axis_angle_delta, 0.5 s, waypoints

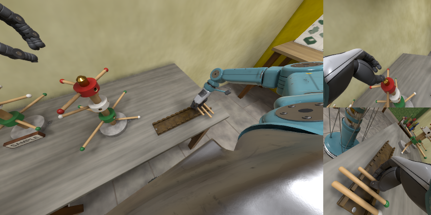R 366 -459 33, -1 -10 -99, 8 99 -10, 10, tips 16 34 124, 21 59 125, 4 59 125. L 466 65 485, 14 -39 -91, -85 42 -32, 20, tips 15 -29 124, 21 -64 126, 4 -65 125. Base. Head -32 53. Camera 134 -39 587, 51 -32 -80, -53 -85 0

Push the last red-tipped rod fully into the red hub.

right position: 1.6 2.8 5.6; rotation: -0.02 0.43 -0.90 10.5; gripper: 0.0; thumb: 0.1 1.1 -0.3; index: -0.1 -0.7 -0.2; middle: 0.0 -0.4 -0.1
left position: 2.2 -7.7 -5.6; rotation: -0.50 -0.86 -0.08 20.9; gripper: 2.0; thumb: 0.0 0.0 0.0; index: 0.0 0.0 0.0; middle: 0.0 0.0 0.0
base: 0.0 0.0 0.0
